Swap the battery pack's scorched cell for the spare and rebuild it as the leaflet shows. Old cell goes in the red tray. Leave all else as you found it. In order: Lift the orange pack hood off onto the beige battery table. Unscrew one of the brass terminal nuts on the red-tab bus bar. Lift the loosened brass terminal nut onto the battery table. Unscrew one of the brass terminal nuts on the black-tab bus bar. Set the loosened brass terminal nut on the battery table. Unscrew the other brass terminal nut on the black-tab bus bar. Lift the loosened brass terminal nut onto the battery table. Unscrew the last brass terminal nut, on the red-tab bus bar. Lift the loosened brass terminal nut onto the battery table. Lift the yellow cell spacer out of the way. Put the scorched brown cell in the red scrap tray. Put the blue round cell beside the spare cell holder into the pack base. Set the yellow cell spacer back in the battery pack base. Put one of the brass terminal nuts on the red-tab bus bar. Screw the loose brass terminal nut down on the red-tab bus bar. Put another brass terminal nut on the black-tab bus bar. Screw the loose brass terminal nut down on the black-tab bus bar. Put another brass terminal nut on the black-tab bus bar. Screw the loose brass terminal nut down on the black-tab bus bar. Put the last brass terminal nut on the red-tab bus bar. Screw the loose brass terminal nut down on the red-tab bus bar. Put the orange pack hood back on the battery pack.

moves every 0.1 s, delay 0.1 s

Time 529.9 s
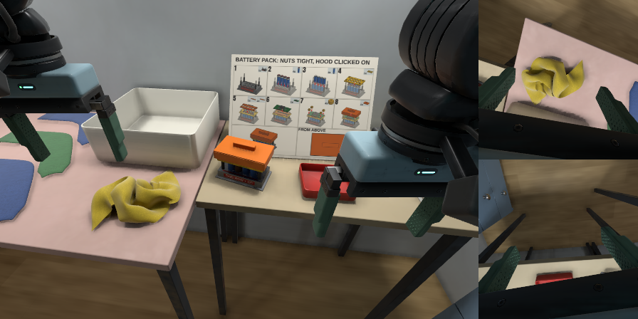C538 R539562292500600499400500500110e607541283 L440553320500600499400500501110e384531278 E500537

hold
R500497500 L500497500
R500491500e500491499 L500491500e501492500
R500484499e500482497 L500483499e501483498
R500477499501500500500e500477496 L500476499501500500500e501477497
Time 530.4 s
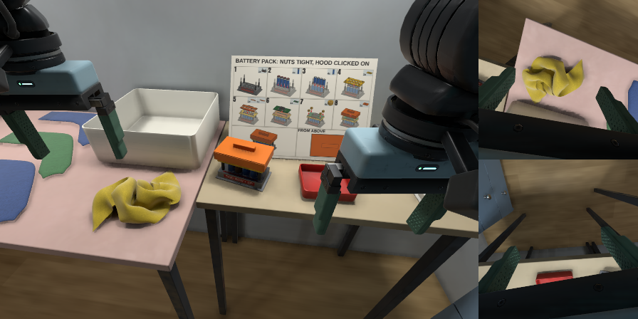C538 R539561293500600499400500500110e607542283 L440552320500600499400500501110e384532278 E500537

R500473500e499475497 L500473500e502476498
R500473500e499475497 L500473500e503475498
R500476500e499477497 L500476500e502477498
R500478500e499478497 L500478500e502478498
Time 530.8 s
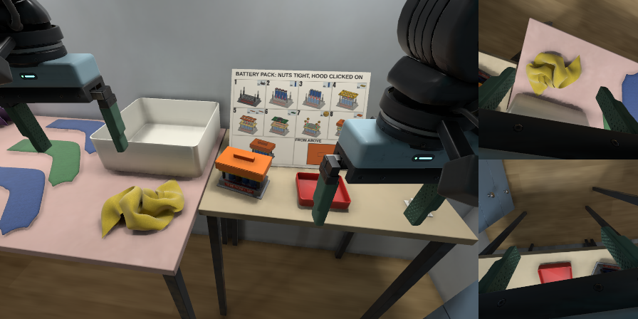C538 R539560295500600500400500500110e607541284 L440551323500600500400500501110e385531280 E500537

R500477500e499477497 L500477500e502477498
R500479500e500479496 L500479500e502479497
R500482501e500480496 L500482500e501480497
R500488501e501483495 L500488501e500483497
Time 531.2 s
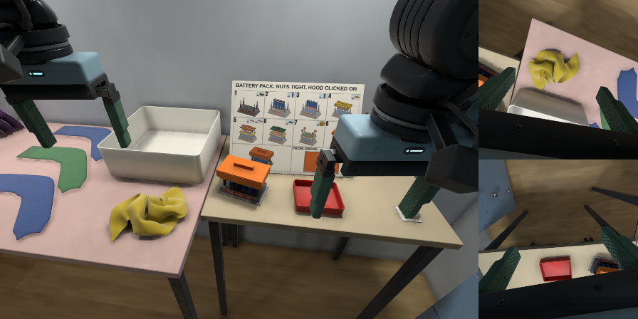C538 R539560299500600500400500500110e606541286 L440551326500600500400500501110e386532282 E500537

R500495500499500500500 L500497501499500500500e499491498
R500500500 Le500498500
hold
hold
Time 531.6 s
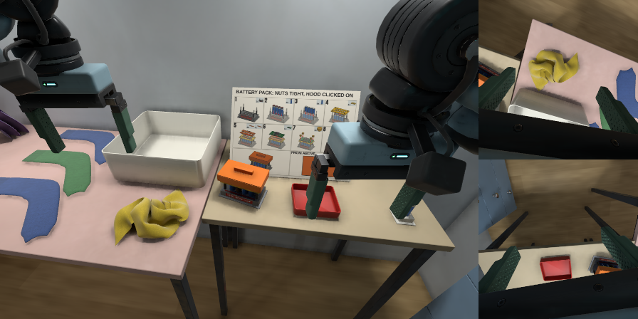C538 R539564300500600499400500500110e607542286 L440555328500600499400500501110e386532283 E500537

hold
L500499500
B505497497
B517491491
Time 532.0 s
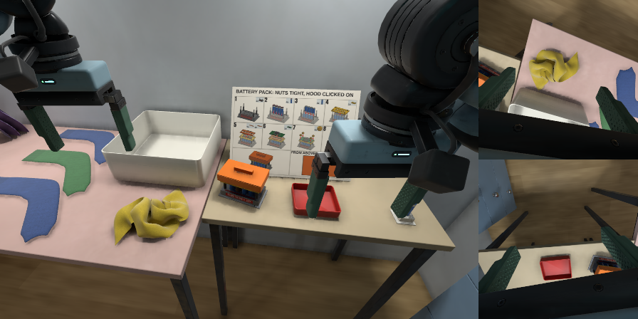C538 R539563300500600499400500500110e607542287 L440554328500600499400500501110e386532283 E500537

B530484484
B541478478
B548474474
B550473473
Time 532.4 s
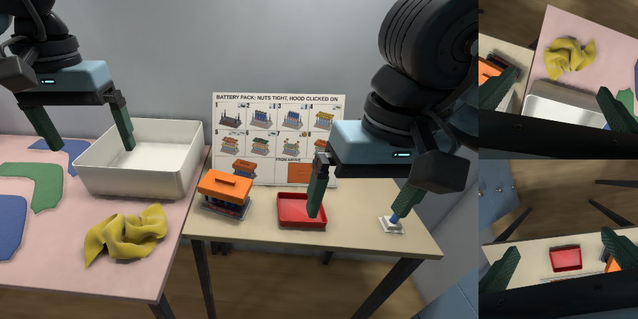C538 R539563300500600500400500500110e604542285 L440554328500600499400500501110e384532279 E500537

B548474474
B543477477
B534482482
B522488488
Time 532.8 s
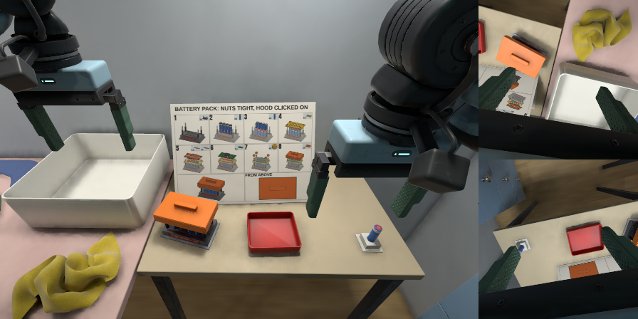C538 R539563300500600499400500500110e605542285 L440554328500600499400500501110e384532279 E500537

hold
hold
hold
hold
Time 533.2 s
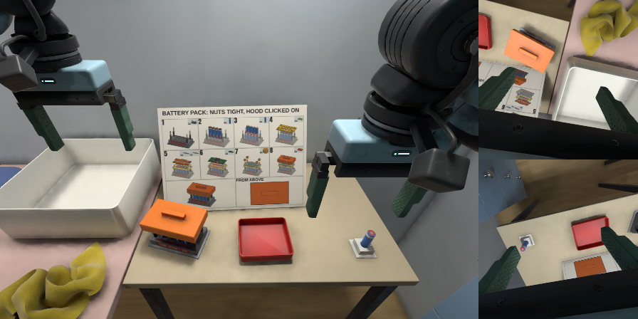C537 R539563300500600499400500500110e607542287 L440554328500600499400500501110e387532284 E500537

hold
hold
hold
hold
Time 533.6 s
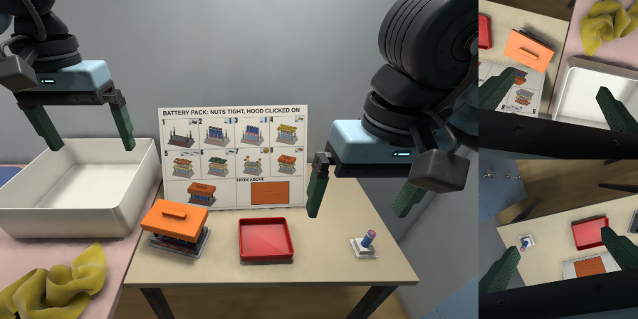C538 R539563300500600499400500500110e606542286 L440554328500600499400500501110e386532283 E500537

hold
hold
E499509
E496532
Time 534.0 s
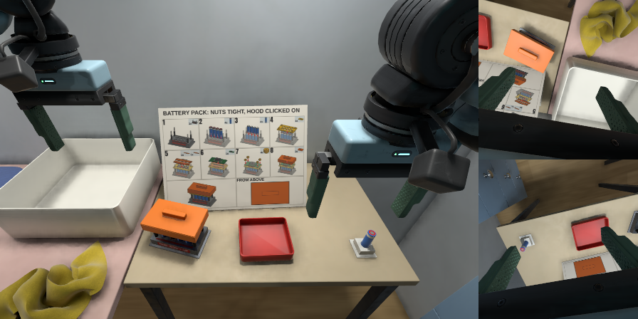C538 R539563300500600499400500500110e607542286 L440554328500600499400500501110e386532283 E500537

E492559
E490575
E491569
E494545
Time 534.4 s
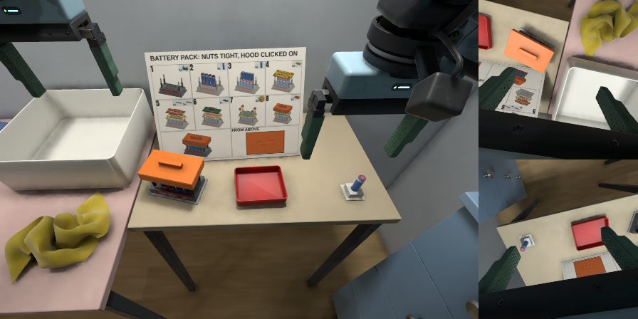C551 R537558304500600499400500497110e605537292 L437549329500600499400500497110e385527282 E498551

hold
hold
hold
hold
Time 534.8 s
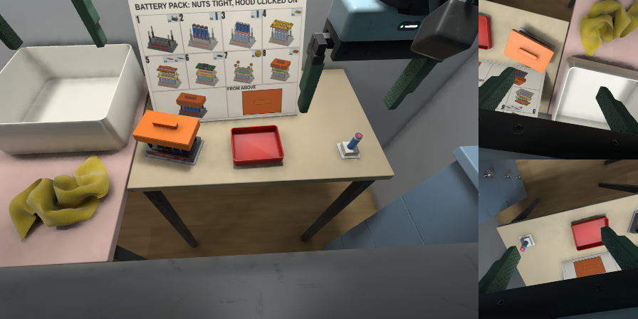C558 R536556306500600499400500495110e604535296 L435547329500600499400500496110e384525282 E497558

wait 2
B502501500
B512503500
B527505500
B540507500
B545509500
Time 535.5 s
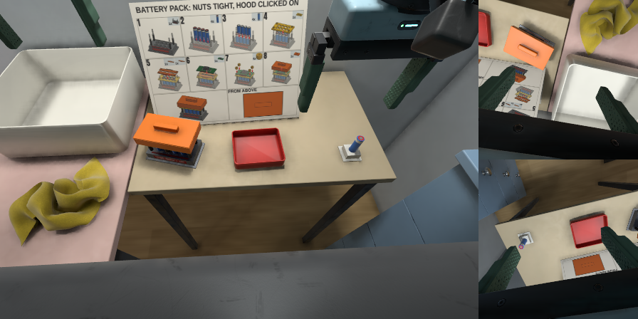C557 R535556307500600500400500495110e604535297 L435547330500600500400500496110e384526283 E497558

B539508500
B525505500
hold
hold
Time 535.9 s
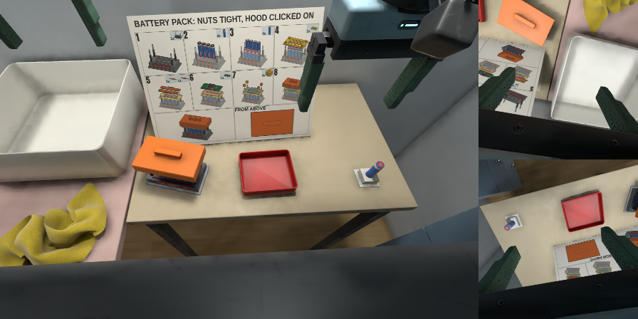C558 R536557306500600499400500495110e604535294 L435548329500600498400500496110e385525280 E497558

hold
hold
hold
hold
